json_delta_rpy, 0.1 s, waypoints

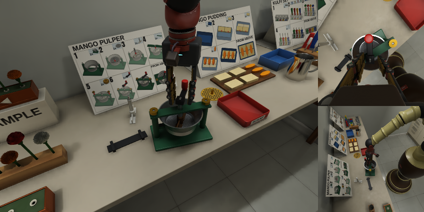R 629 -29 175, 0 0 -100, -64 -77 0, 42. Base. Camera 256 168 506, 72 -24 -65, -37 -93 -7

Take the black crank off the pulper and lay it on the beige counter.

{"arm": {"position": {"x": 0.7, "y": -0.4, "z": 1.2}, "rotation": {"roll": 0.1, "pitch": -0.4, "yaw": 0.0}, "grip": 0.13}, "base": {"forward": -0.4, "left": 0.2, "turn_left": 0.0}}
